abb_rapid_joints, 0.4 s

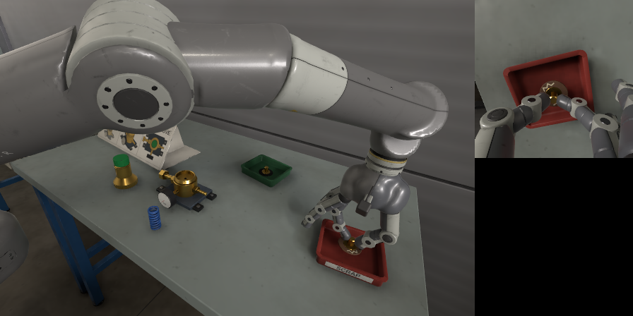R joints 77 63 28 46 -52 90 -144, 360 -681 58, 0 0 -100, 49 87 0, 8, tips 0 -17 175, 30 95 176, 0 14 177, -30 95 176. Torso joints 752. Base. Camera -55 -491 441, 86 16 -49, 21 -98 5
MoveAbsJ [77.1,63.1,28.3,46.3,-52.3,89.6,-143.6], vmax, fine, tool0;
g_MoveTo 8.2;
Set_thumb [0.0,-17.5,174.9];
Set_index [30.3,95.0,176.3];
Set_middle [0.0,14.0,177.0];
Set_ring [-30.3,94.9,176.3];
Set_torso [751.6];
Set_base [0.0,0.0,0.0];

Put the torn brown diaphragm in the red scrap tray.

MoveAbsJ [77.1,64.9,28.0,46.2,-51.9,87.5,-142.9], vmax, fine, tool0;
g_MoveTo 0.0;
Set_thumb [0.0,-8.2,171.8];
Set_index [30.3,95.4,176.2];
Set_middle [0.0,-1.0,170.9];
Set_ring [-30.3,95.0,176.3];
Set_base [0.1,0.0,0.0];
